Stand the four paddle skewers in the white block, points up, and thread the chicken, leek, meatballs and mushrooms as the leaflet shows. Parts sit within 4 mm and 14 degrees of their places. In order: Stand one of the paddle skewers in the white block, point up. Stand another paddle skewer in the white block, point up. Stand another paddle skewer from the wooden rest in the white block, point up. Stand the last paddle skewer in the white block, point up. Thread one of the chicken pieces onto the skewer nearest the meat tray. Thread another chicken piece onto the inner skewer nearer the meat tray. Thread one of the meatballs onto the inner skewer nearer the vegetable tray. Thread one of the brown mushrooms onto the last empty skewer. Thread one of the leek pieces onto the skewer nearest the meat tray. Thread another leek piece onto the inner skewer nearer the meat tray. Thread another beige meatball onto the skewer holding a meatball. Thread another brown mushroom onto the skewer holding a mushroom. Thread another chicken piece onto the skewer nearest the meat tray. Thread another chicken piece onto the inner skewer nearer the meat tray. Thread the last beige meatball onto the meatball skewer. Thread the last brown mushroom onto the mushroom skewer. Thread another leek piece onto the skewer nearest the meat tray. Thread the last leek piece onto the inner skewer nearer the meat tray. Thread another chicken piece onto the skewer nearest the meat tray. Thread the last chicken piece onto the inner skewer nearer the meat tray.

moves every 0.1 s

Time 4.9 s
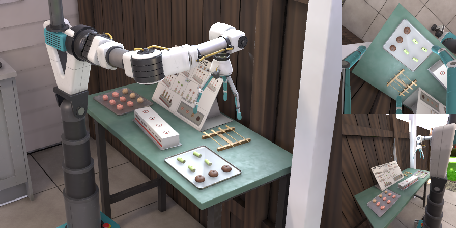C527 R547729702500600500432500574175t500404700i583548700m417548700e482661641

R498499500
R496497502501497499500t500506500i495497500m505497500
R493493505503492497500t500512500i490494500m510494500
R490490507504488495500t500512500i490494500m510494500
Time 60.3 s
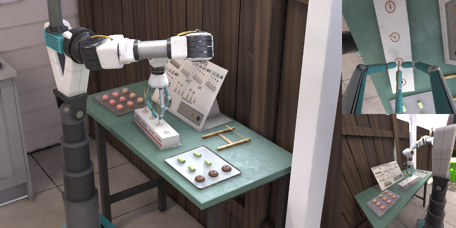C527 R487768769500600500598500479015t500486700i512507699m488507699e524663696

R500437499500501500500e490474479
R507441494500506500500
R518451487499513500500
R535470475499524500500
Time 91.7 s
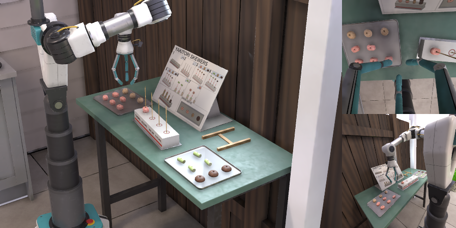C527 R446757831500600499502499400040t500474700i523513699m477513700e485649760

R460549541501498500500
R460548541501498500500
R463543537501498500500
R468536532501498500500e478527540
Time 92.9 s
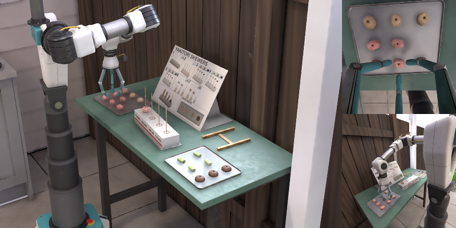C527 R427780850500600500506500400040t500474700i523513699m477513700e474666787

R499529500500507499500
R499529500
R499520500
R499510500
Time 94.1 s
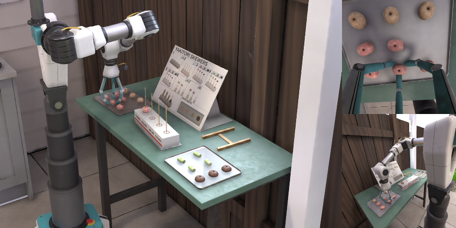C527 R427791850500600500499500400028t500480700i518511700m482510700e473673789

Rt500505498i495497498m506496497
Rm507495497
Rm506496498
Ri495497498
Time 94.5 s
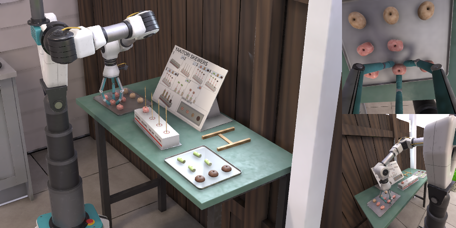C527 R427791850500600500499500400026t500481699i517510699m483510699e473673789

hold
hold
R500485498
R502470495
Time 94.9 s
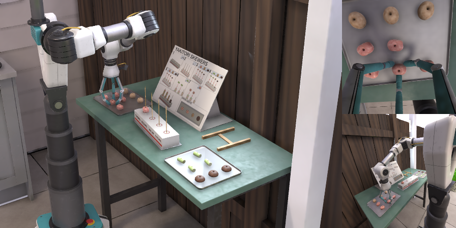C527 R427791850500600500499500400026t500481699i517509699m483510699e473672789

R511456484500501500500
R519452473
R527450464499501500500
R530450460499501500500t500505499i494497499m507496498
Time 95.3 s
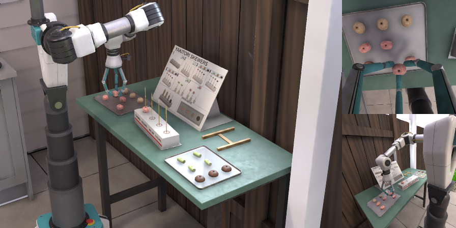C527 R433774842500600501498501400026t500481699i517509699m483510699e480660778

R531450459499502500500t500506499i493497498m508496498e520464444
R531450459i492496498m509495498e516466442
R531451459e513469439
R531452460499501500500e510474437
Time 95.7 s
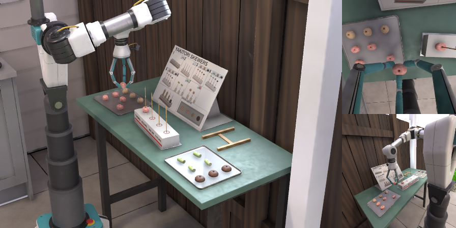C527 R444758829500600501497501400026t500481699i517510699m483510700e486647757

R532454458e507478434
R534459456499502500500e504483432
R537470452e503491429
R540480448e500499428
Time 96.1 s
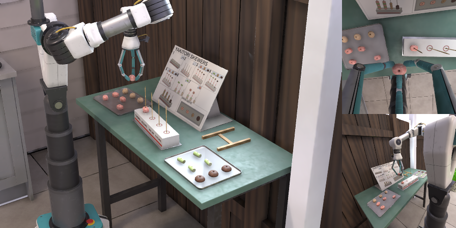C527 R458742811500600501495501400026t500481699i517510699m483510700e488640732

R541490446499501500500i494497498m507495497e498507428
R540496446499501500500t500504499i495498499m506496498e494510430
R535498452499501500500
R529499461
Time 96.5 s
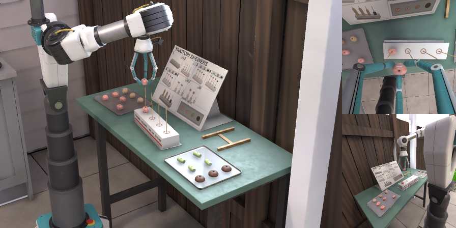C527 R471739793500600501494501400026t500481699i517510699m483510700e486643707

R517499477
hold
hold
hold
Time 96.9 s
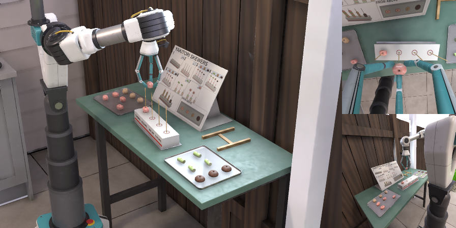C527 R478739785500600500494500400026t500481699i517510699m483510700e485645700

hold
R502507503499505500500
R505514504499509500500
R505518504500509500500
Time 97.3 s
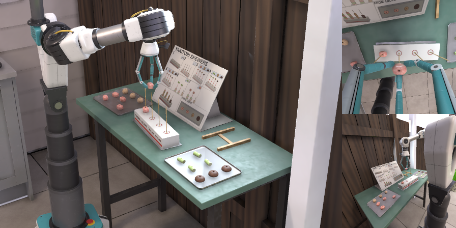C527 R478741786500600499490499400026t500481699i517510699m483510700e486646702

R502518502
R499523500
R498531500500500499500e505512504
R499543501e507516508
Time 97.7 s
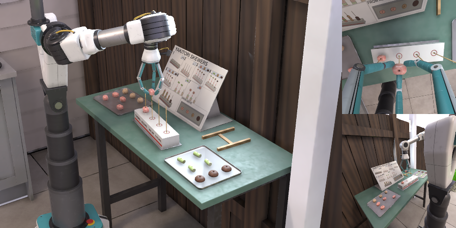C527 R479750786500600500484500401026t500481699i517510699m483510700e487649703

R499552501
R498557500
R498555500i493498498m507497498
R498543500t500505499i492497498m508496498
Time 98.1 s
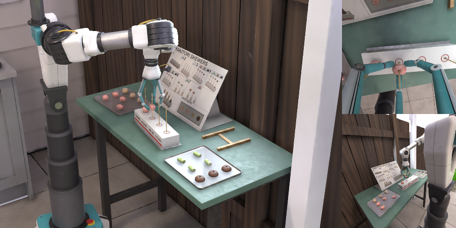C527 R479770786500600499485499401026t500481699i517510699m483511700e491658708

R498529501
R499515501m509495497
Rt500504499i494497498m508495498
Rt500503499m507496498
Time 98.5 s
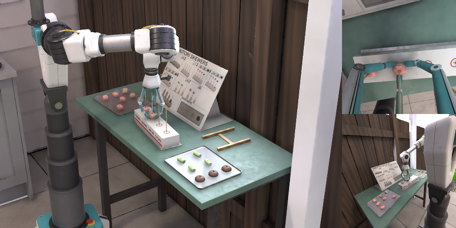C527 R479778786500600499484499401026t500481699i517510699m483511700e492663710

Ri494498498
hold
Rt500503499i496498499m505497498
Rt500501500i499499500m502499500
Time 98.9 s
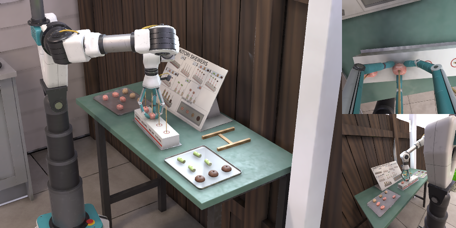C527 R479778786500600500485500401026t500481699i517510699m483511700e492663710

Rt500499500i501500500m499500500
Rt500498500m499501500
Rt500498500i502501500m499501500
Rt500497500i502501500m498501500
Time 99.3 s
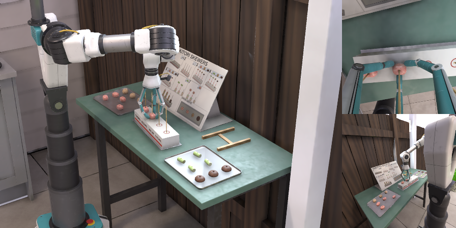C527 R479778786500600500485500401031t500479699i519511700m481512700e492663710

R498499500t500496500i504502500m497502500
Ri502501500
Rt500498500m498500500
Rm499499499
R499496501
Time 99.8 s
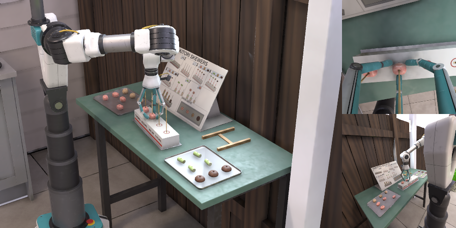C527 R479778786500600500485500401037t500475699i521512700m478513700e492663710

R499481501e497488494
R499462501e494478489
R498443500i501500500
R498433500
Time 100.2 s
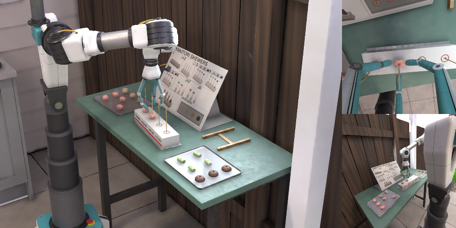C527 R479764786501600500485500401038t500475699i522512700m478513699e490656707

R498428501
R497431506t500498500i501501500m499501500e489471489
R492448525500499501500e496476513
R486468547500498501500e503481542
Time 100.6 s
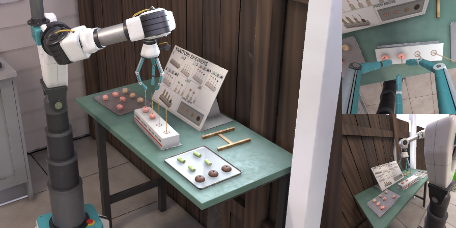C527 R479743789501600500485500401040t500473700i523513700m477513699e487645704

R482485564499497501500
R480495570
R480506569500498500500
R480517565501498500500
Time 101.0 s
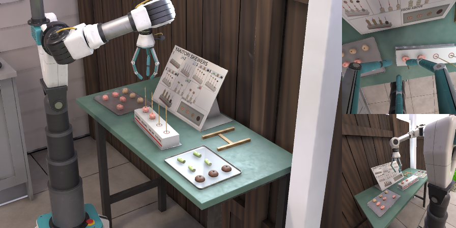C527 R472741815500600499488499401041t500473700i523513700m477513699e489643730

R482530559501497500500e500517561
R484541554
R485549549501498499500
R486552547
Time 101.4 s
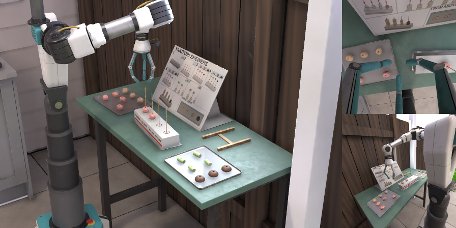C527 R467754832499600499490499400041t500473700i523513700m477513699e488650753

R486553546502498499500
R486552545
R487547541501498500500
R489539535
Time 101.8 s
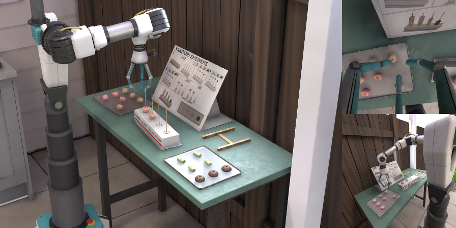C527 R462775850499600499493499400041t500473700i523513700m477513699e484664771

R493524522
hold
R498501502
hold
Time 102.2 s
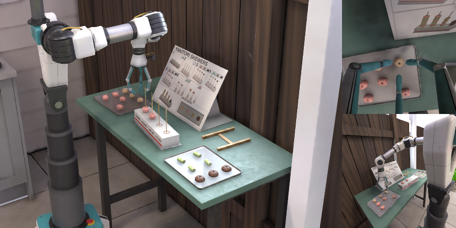C527 R461779854499600500493500400041t500473700i523513700m477513699e482670776

hold
R499513500500500499500
R499526499
R499532499
